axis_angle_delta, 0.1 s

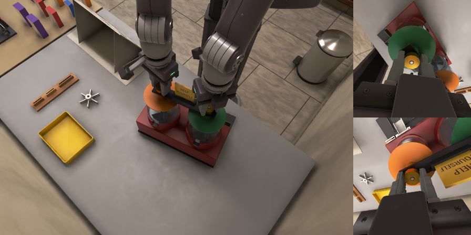R 403 -152 1086, -1 0 -100, 48 87 -1, 30. L 433 -4 1085, 0 0 -100, 51 -86 0, 30. Base. Camera 756 -5 1667, -42 -12 -90, -27 96 0

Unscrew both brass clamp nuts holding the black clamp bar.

right position: -0.1 0.0 0.0; rotation: 0.01 0.02 1.00 2.5; gripper: 4.5
left position: -0.2 0.0 0.0; rotation: 0.01 0.02 1.00 2.5; gripper: 4.5
base: 0.0 0.0 0.0
